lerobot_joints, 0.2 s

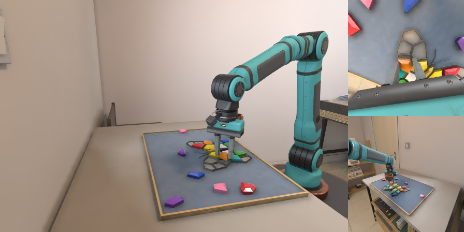R joints -18 11 99 0 70 157, 718 213 47, 0 0 -100, 65 -76 0, 34. Camera 1084 787 355, -30 -92 -26, -95 31 0
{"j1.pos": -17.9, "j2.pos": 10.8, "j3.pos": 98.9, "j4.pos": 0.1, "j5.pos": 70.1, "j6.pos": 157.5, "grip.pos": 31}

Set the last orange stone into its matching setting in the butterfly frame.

{"j1.pos": -17.9, "j2.pos": 11.2, "j3.pos": 99.8, "j4.pos": 0.1, "j5.pos": 68.7, "j6.pos": 157.5, "grip.pos": 0}
